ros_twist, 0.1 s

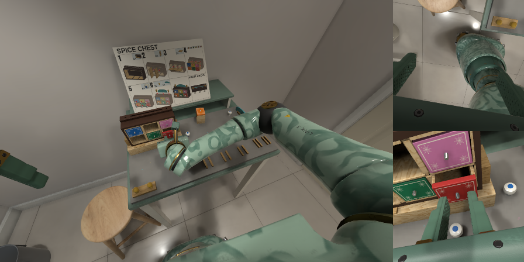R 528 -10 902, 86 7 -50, 9 -100 0, 26. L 307 275 1125, 0 0 -100, 0 -100 0, 110. Base. Head -16 48. Camera 152 -21 1346, 64 -18 -74, -27 -96 0

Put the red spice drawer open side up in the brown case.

right_twist: {linear: {x: 0.049, y: 0.002, z: -0.003}, angular: {x: 0.00, y: 0.00, z: 0.00}}
right_gripper: {position: 0.026}
left_twist: {linear: {x: 0.000, y: 0.000, z: 0.000}, angular: {x: 0.00, y: 0.00, z: 0.00}}
left_gripper: {position: 0.110}
cmd_vel: {linear: {x: 0.000, y: 0.000}, angular: {z: 0.00}}
head: {pan: 0.00, tilt: 0.00}
